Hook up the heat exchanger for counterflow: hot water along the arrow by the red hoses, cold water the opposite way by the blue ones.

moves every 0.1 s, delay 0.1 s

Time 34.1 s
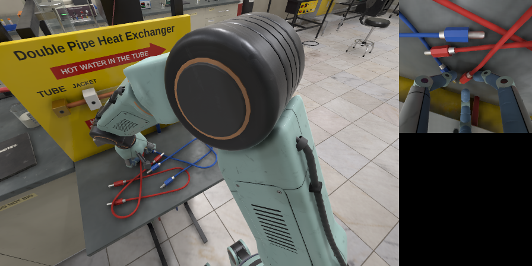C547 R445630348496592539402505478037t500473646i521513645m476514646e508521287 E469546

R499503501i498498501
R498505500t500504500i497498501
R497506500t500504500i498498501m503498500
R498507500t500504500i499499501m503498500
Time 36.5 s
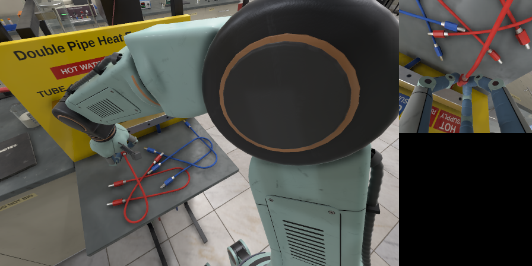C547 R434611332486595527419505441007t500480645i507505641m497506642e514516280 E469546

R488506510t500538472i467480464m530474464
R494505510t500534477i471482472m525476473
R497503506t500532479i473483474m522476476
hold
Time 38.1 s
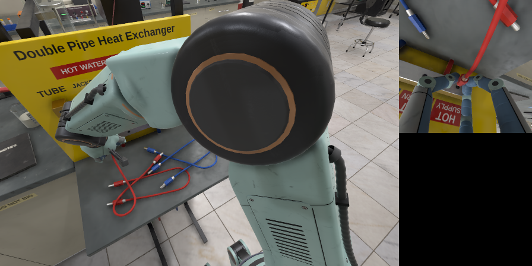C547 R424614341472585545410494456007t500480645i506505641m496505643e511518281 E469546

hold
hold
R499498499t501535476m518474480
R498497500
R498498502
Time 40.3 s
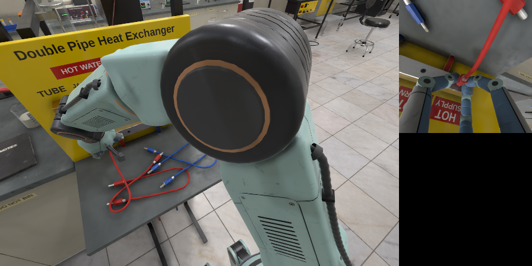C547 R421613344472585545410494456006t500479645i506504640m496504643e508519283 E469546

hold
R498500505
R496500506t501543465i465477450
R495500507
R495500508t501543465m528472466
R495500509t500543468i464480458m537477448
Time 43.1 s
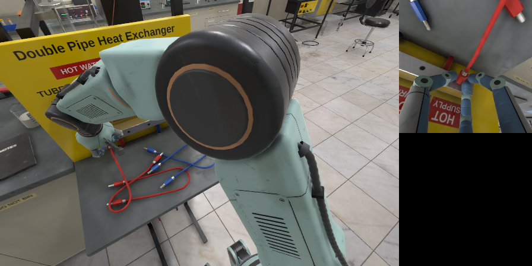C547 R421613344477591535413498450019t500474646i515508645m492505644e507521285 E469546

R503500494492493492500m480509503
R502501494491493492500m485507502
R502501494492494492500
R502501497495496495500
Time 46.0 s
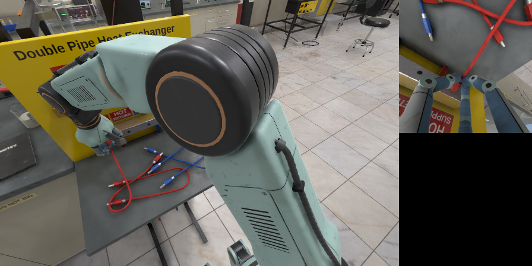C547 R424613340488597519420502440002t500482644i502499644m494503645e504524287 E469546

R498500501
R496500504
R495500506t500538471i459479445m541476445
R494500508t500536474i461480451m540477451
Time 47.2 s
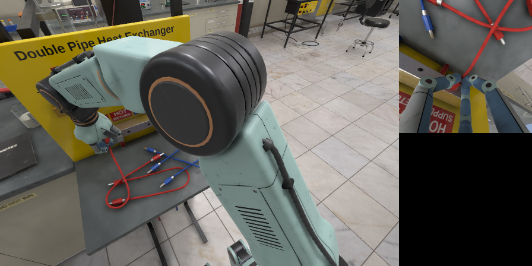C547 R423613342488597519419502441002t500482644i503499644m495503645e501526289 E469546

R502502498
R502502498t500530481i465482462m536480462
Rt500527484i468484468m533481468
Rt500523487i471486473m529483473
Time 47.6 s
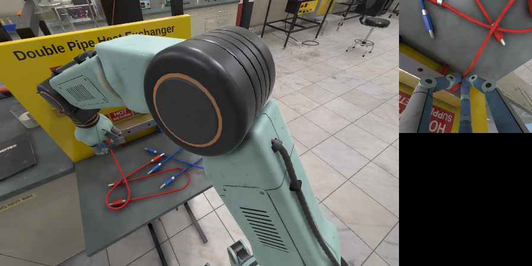C547 R423613341487597520420502440002t500482644i503499644m494503645e503524287 E469546

Rt500520490i475488479m526485479
R501502499t500517491i478490482m523487481
R500502501t500508497i494499494m508496493
Rt500496501i514510501m490507500
R500502499t500491502i521513502m483510501
R504499493t500490502i523514503
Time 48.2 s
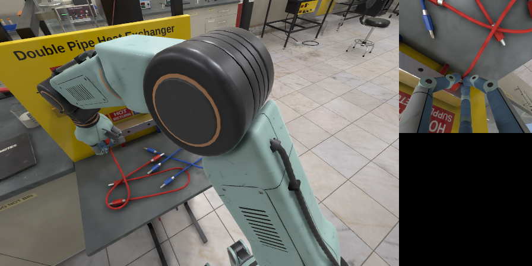C547 R423613341488597519420502440010t500480645i508504643m491506644e503524288 E469546

R510494484t500492502i513508502
R517486480500505500500t500498501i504503501
R522479482501513500500t500501500
R525482491501521500500
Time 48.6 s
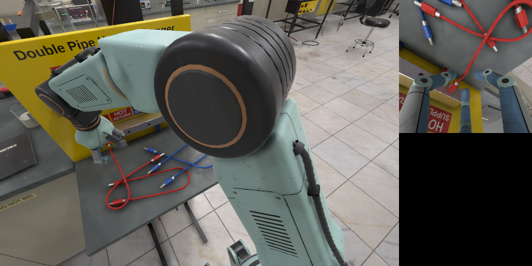C547 R427610336488597520418502442040t500471647i524514646m477513646e508520284 E469546

R526492502501529500500
R525501509502534499500
R524504512502536499500
R523504512502536499500
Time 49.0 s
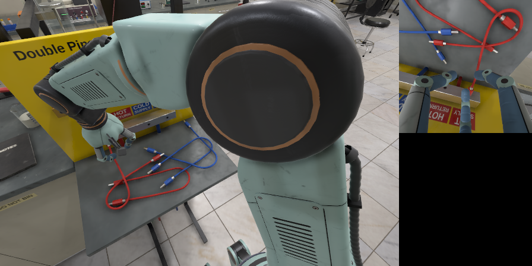C547 R438605335497597526402502479038t500473647i524514647m477514646e514517281 E469546

R523504512502535499500
R523504512502535498500
R524504513502535498500
R522510512502533498500
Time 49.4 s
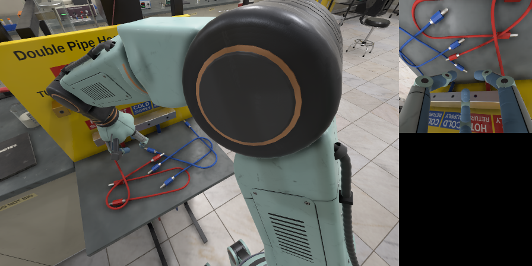C547 R449607341512596526405503532038t500473647i524514647m477514646e513518283 E469546

R519519510502529498500
R513524507501521498500
R506523503
R501517501500502500500
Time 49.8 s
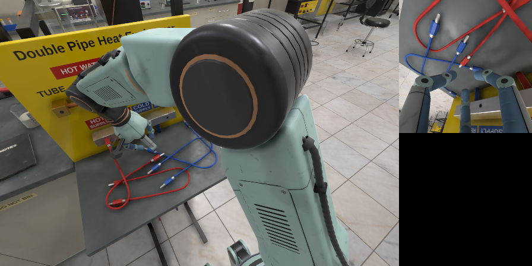C547 R458615345526595520428505569038t500473647i524514647m477514646e508522288 E469546

R500511500
R500505500
hold
hold
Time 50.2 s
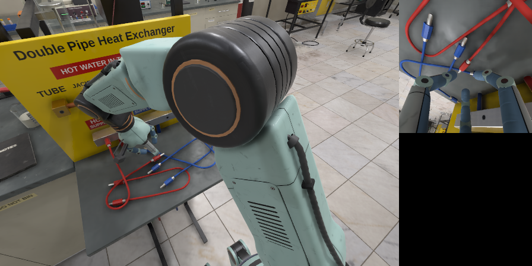C547 R458620345525595520428504570038t500473647i524514647m477514646e508522289 E469546

hold
R499504500498501498500
R498509500496503495500
R498513501495505494500
R498516501495506494500
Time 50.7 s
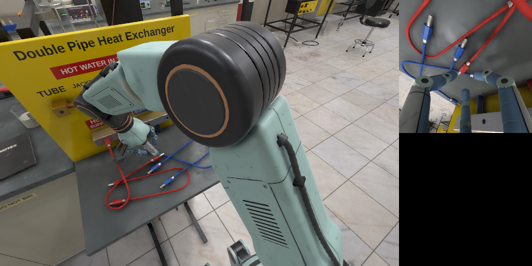C547 R458622345531594516431510572038t500473647i524514647m477514646e503526292 E469546

R499516501496504496500
R500516501
R500512501
R501509500
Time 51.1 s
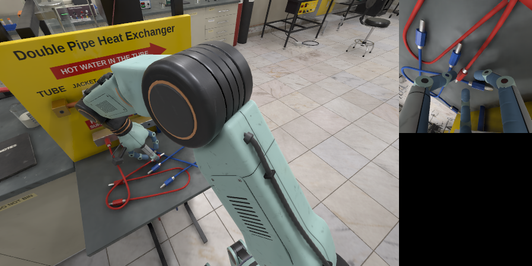C547 R458629345536593510435517574038t500473647i524514647m477514646e499531295 E469546

R502504498
R504502497
R505501499i503501501
R504501501i504501502
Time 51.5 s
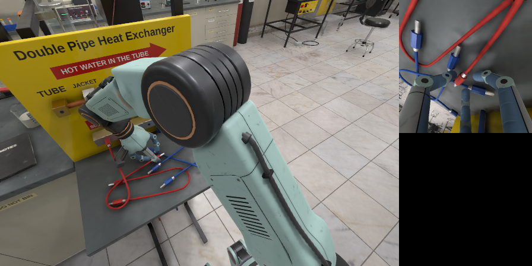C547 R459630345535593510435516574037t500473647i521513645m477514646e500530295 E469546

Ri504501502
R501502501i504502502
hold
Ri505503502
R501502500t500505500i499500502m504498500
R501503500i498499501
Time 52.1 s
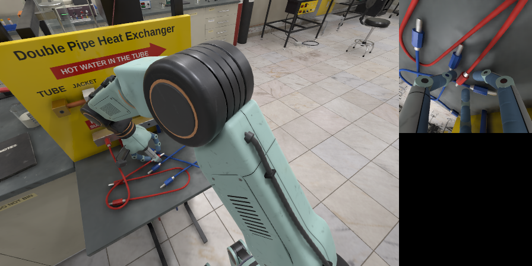C547 R459630345535593510435516574037t500473647i522512646m477514646e500530295 E469546

R501504500t500505500i497499501
R501505500t500505500i497499501m504498500
R501507500t500505500i498499501m504498500
R501508500t500503500i501501502
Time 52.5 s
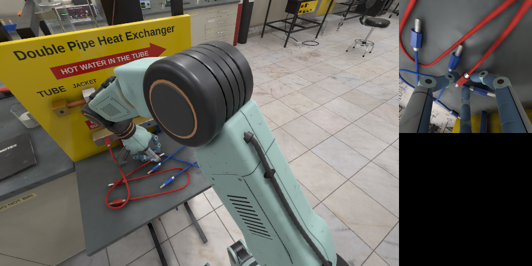C547 R459631345535593510435516574024t500479647i515509645m481511646e500530295 E469546

R501509500t500500499i504503502m504498500
R501509500t500500499
R501510500t500510496i495497499m510495496
Rt500529484i475486482m531484478
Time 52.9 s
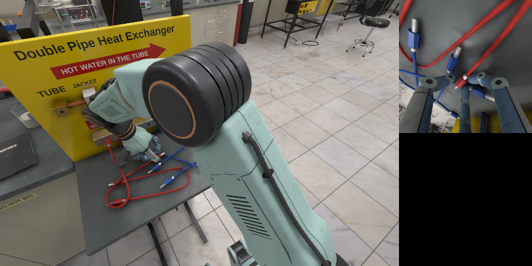C547 R459632345535593511435516574021t500478647i512507643m482509646e499530296 E469546

Rt500542469i462478461m544476455
Rt500543464i462475453m545477449
Ri468474458m543478452
Ri470474460m543478453
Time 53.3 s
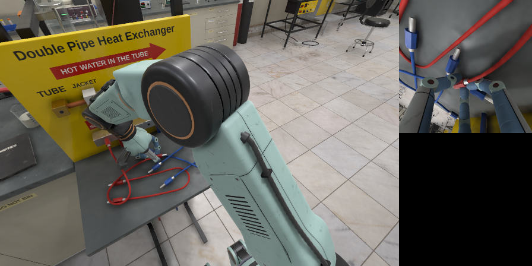C547 R459633346535593511435516574011t500484645i498508637m486505642e499531296 E469546

Rt500528476i477480472m541487459
Rt500517487i489479485m533499473
Rt500477514i526499521m494521515
Rt500477513i530501520m496520514
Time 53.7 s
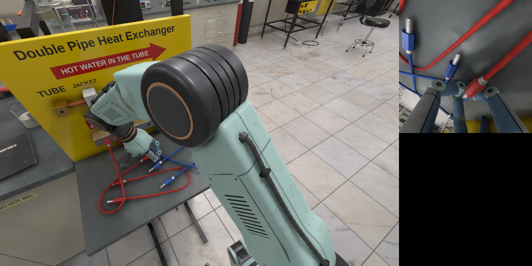C547 R459634345535593510435517574011t500506634i483506628m496485634e499531296 E469546

Rm500518510
Rm508513504
hold
Rm509505500
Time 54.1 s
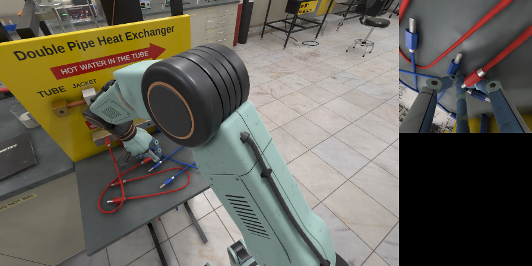C547 R459633345535593510435516574004t500488644i503505643m489496647e499531296 E469546

Rm510505500
Rt500513495i492493495m521498489
Rt500530482i474483475m539488465
Rt500541466i462477451m548483437
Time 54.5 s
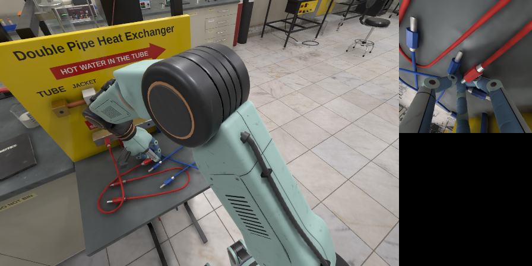C547 R459632346536593511435516574001t500488645i503503642m492495647e499531296 E469546

Rt500539465i466479453m548482435
Rt500534469i470479458m547482438
R500502499t500516486i487485481m537492463
R501496500t500480510i520497511m500514501
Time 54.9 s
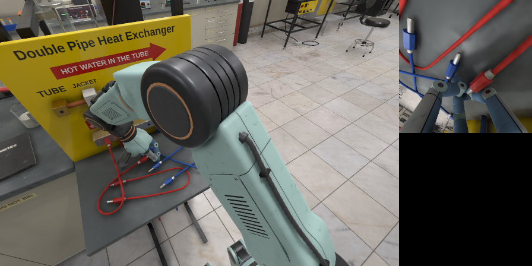C547 R459634345536593510435517574019t500509632i477506626m504480633e499531296 E469546

R500494500t500465514i544508520m473528513
R500492500t500463515i544508519m473529512
R500490500t500472510
R500488500t500491502i519505505m493514503
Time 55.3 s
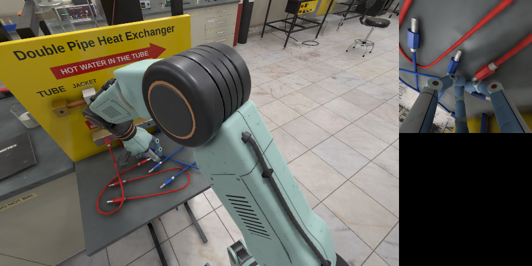C547 R460631345535593510435517574024t500478646i513511644m481504645e500530295 E469546

R500486500i508501502m498507501
R500486500i503500500
R500489500t500498500
R500492500
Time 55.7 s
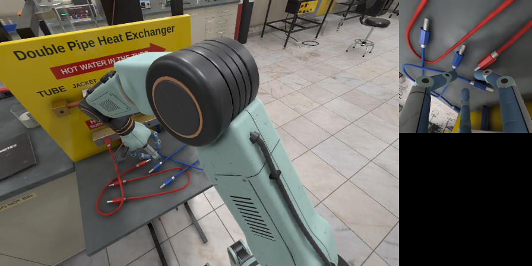C547 R460625345535593510435516574038t500474646i524514647m476513647e502528294 E469546

R500494500
R500495500
hold
hold
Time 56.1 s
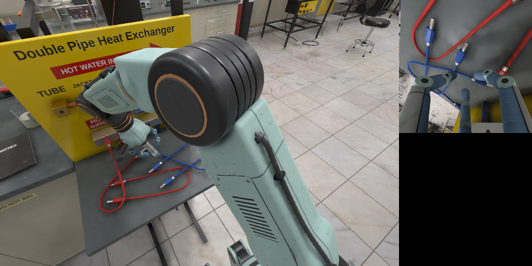C547 R460623345535593510435517574039t500473647i524514646m476513647e502528293 E469546

hold
R491498501504494503500
R482497502508488507500
R475495502511483511500
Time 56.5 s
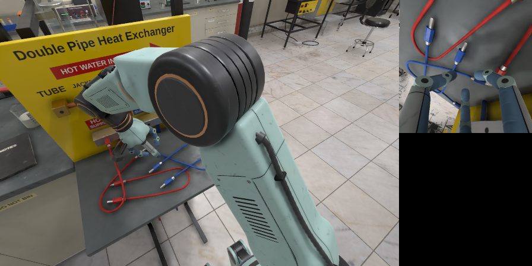C547 R457622346532594516430512571039t500473647i524514646m476513647e503526291 E469546

R472495502511480513500
R477496502509484511500
R485497502506490508500
R491498501503494505500
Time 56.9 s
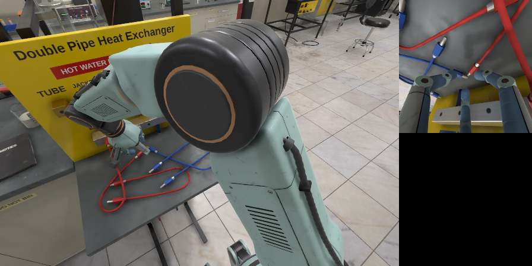C547 R446620347510593534415491552039t500473647i524514646m476513647e507522287 E469546

R494499501502496503500
R497500501501497502500
R499500500
hold
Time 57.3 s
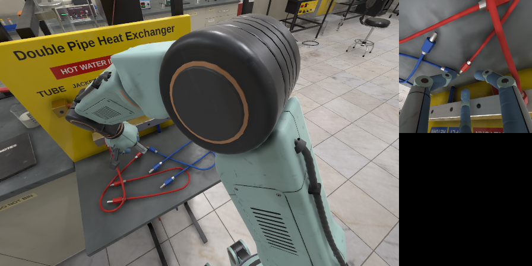C547 R444620348504593537413486546039t500473647i524514646m476513647e508521286 E469546

hold
R498508502500501499500
R497515504500501498500
R496520505
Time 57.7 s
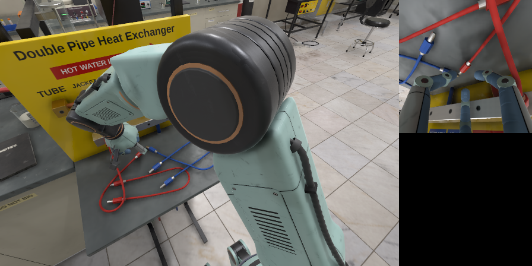C547 R443622348506593537413487547039t500473647i524514646m476513647e507522287 E469546

R497521503500501499500i499500500
R499518501
R499512501
R500506500
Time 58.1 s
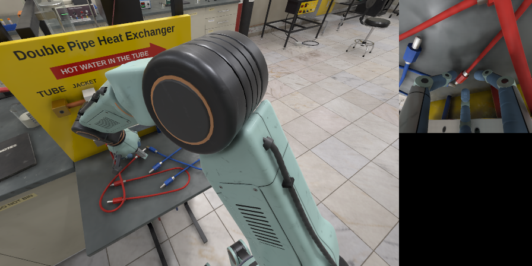C547 R442630349507593536413488548038t500473647i522514646m476513647e502526290 E469546

R501503500i502500501
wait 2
R501503501t500505500i499497501m505497500
R501504502
R501505502t500505500
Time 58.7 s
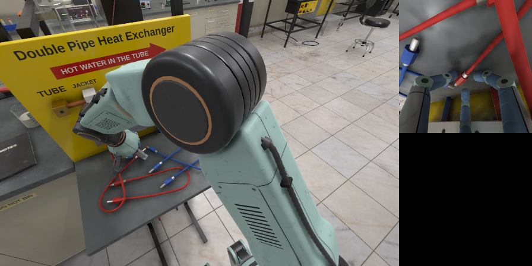C547 R442631349507593536413488548033t500475647i520513645m478512647e502526290 E469546

R501506502t500505500i499498501m505497500
R501508502i499498502m505497500
R501509501t500504501m505497500
Rt500498501i504500502m501499500
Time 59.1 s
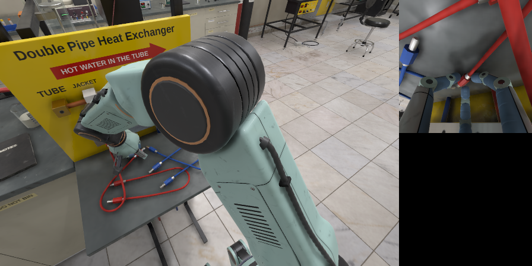C547 R442631350507593536413488548022t500482646i515511645m483510647e501526290 E469546

R500509502t500515492i483488489m523487485
R500510502t500531479i466477469m540477463
Rt500540467i458473449m545473443
Rt500538469i467474458m539471448
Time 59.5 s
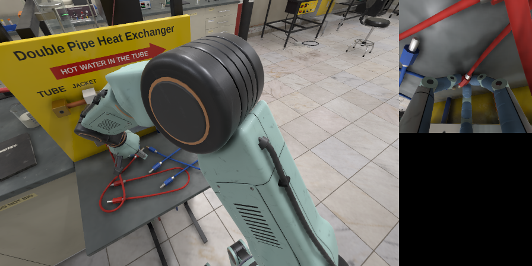C547 R442632350507593537413488548010t500485643i504511640m492511644e501527290 E469546

hold
Rt500535472m538471450
hold
hold
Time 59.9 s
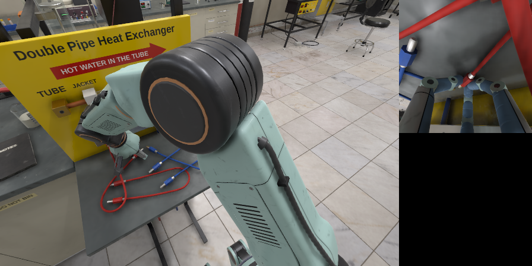C547 R442632350507593537413488548009t500487642i503512640m493511643e501527290 E469546

hold
hold
hold
R500504501498500501500t500525484i476481476m530478471
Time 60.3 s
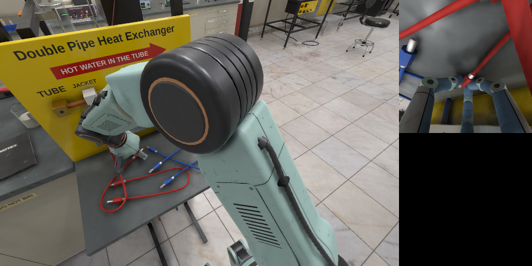C547 R442632350507593537413487548009t500487642i502512640m493511643e501526290 E469546

R500503501497500502500t500506497i494494496m508494495
R500502501497500501500t500498500i501501500m499501500
R500502501t500497500i503502500m497501500
R501501501t500494500i508503501m493503500
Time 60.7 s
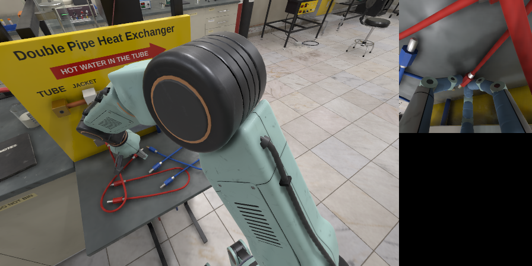C547 R442632350506594534413488548013t500485642i503513640m491512644e502526291 E469546

R500500500t500489503i512504504m490502501
R498499499t500486504i516502505m488501502
R497499497t500485505i513499504m491500502
R496500496t500486505i509498503
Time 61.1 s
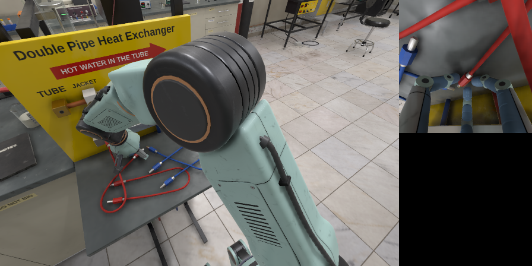C547 R442631349506594534413488548031t500476644i516516644m481514645e502526290 E469546

R496501495t500493503i506498502m497500501
R497502496t500504499i494494498m508494497
R498503497t500515495i483489492m519488491
Rt500522491i476485486m525485485
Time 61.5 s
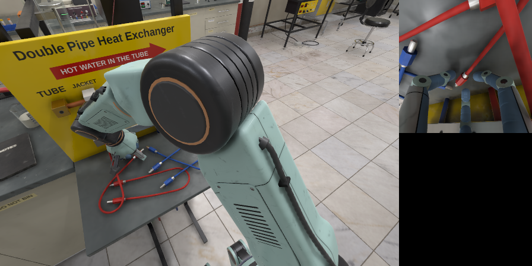C547 R440631348506594534413488548031t500473645i518511645m481511645e501527290 E469546

Rt500497502i509505503m492505503
Rt500492504i518509507m482508507
Rt500491504i522510508m478510508
Rt500491503i516507504m491504503
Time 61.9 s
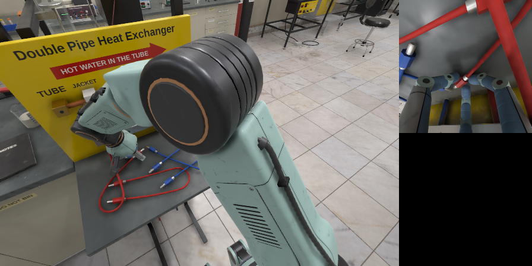C547 R440631348505594534413488548030t500477645i518512645m480512646e501526290 E469546

Ri514506503m499501500
Ri514505503
Rt500495501
Rm501499500
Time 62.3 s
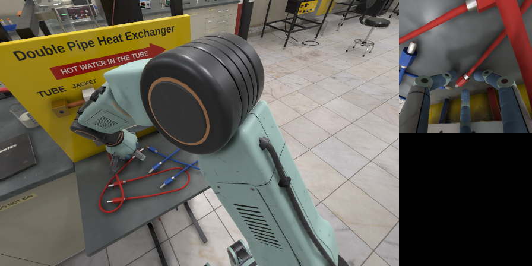C547 R440631348505594534413488548040t500472647i523514646m475514647e501526290 E469546

Rt500504500i502499502m504497500
R500504501t500506500i499498501
R500505502i498498501m504498500
R501507503t500506500i498498501m505498500
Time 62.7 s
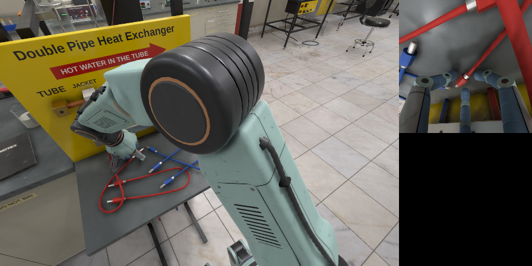C547 R440631348505594534413488548036t500474647i522514646m478512647e501526290 E469546

R501508503t500505500i498498501m505498500
R500509503t500505500i498498501m504497500
R500509502t500504500i499497501m504497500
R500510502t500501501i499498502m500499500
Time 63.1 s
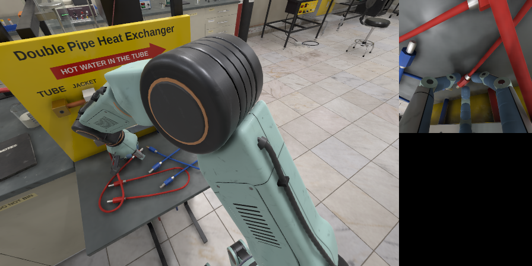C547 R440631349505594534413488548022t500483646i516511645m483510647e501527290 E469546

Rt500502499i498497499m507496497
Rt500521488i476484483m529483479
Rt500535474i462475461m544474456
Rt500539467i458473449m543472445
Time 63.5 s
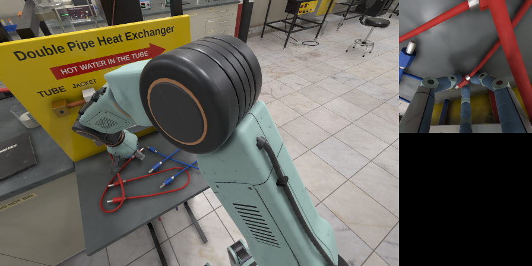C547 R440632349506594534413488548015t500485644i513511644m489509645e500527291 E469546

Ri461473451m534472452
Rt500538469i460473452m530471455
Rm529471456
hold
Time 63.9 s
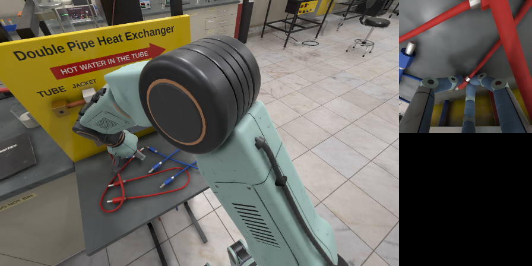C547 R440632349506594534413488548010t500486643i511510643m502511640e500527291 E469546

R500497500
R501483497
R503464492500498500500t500535473i461475457m527472461
R504450487500496500500t500531478i465477465m523474469
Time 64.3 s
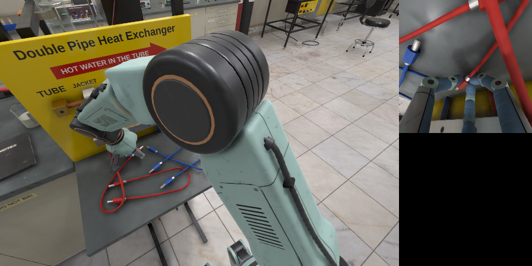C547 R441624347506594534413488547010t500486643i512509643m502511640e505523287 E469546

R499447483500489499500t500529481i467478470m521476474
R491450480499481498500t500533476i464476463m525474467
R485456478498474496500t500536471i461475456m528472460
R481462477498470496500t500538468i459474451m529471456
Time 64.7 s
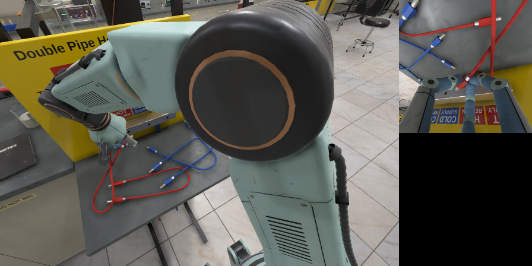C547 R438603338500594533403492523011t500486644i512509643m502511640e513517281 E469546

R479466478499468496500
R479467477500467495500
R479467477501467495500
R479468478501468496500
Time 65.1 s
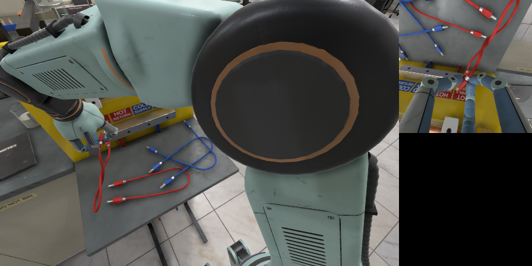C547 R429588328491595531403499475011t500486644i512508643m503510640e515515277 E469546

R477468481501468496500
R476470487501470496500
R478480498501478498500t500523481i461488460m522476465
R483492509501490499500t500515491i470499475m512475480
